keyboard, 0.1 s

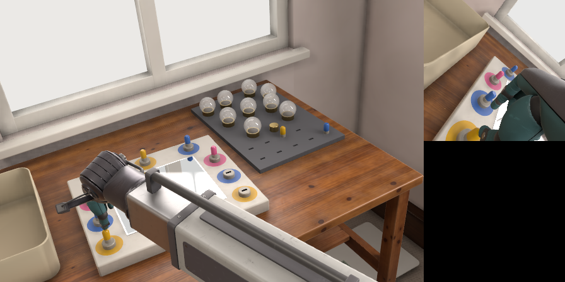R -307 686 796, -4 100 8, -43 -9 90, 12, tips 16 27 122, 15 72 123, 7 35 83, -8 30 74, -18 32 67. Base. Camera 1566, -5 54 84, 100 10 0

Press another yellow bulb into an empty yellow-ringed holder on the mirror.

> d1 f4 s1 x1 middle 0 0 1
